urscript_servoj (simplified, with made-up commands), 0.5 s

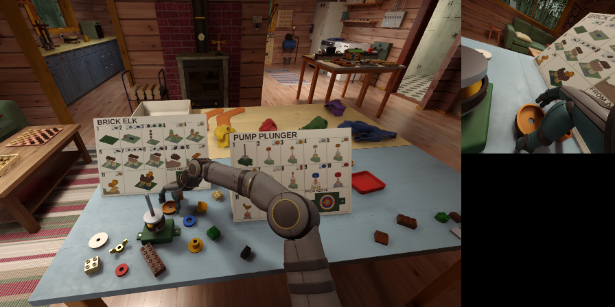R joints 8 55 56 69 -19 42 -12, 539 326 797, -23 21 -95, 66 75 0, 68, tips 13 -1 105, 20 79 105, 6 79 105. Torso joints 365. Base. Head -5 34. Camera 28 151 1356, 83 -7 -56, -9 -100 0
servoj([0.1323, 0.9673, 0.9732, 1.2052, -0.3238, 0.7324, -0.2059])
rq_move(41)
set_thumb([0.013, -0.001, 0.105])
set_index([0.020, 0.079, 0.105])
set_middle([0.006, 0.079, 0.105])
set_torso([0.365])
set_base([0.000, 0.000, 0.0000])
set_head([-0.0863, 0.5941])

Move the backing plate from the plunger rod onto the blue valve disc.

servoj([0.1643, 0.7487, 1.0300, 1.2396, -0.2510, 0.8496, -0.0946])
rq_move(52)
set_thumb([0.013, 0.001, 0.105])
set_index([0.020, 0.078, 0.105])
set_middle([0.006, 0.077, 0.105])
set_head([-0.0840, 0.5932])
